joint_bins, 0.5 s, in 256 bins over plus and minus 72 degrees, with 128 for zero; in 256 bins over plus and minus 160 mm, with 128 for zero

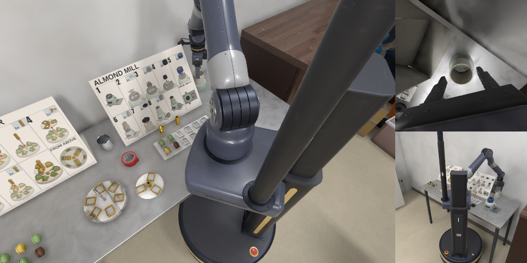R joints 62 55 78 0 47 -75, 301 -446 108, 0 0 -100, 23 -97 0, 73. Torso joints 575. Base. Camera 30 398 747, 20 -58 -79, -96 -29 -2

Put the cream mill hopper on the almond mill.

128 136 127 128 121 128 170 128 128 128 128
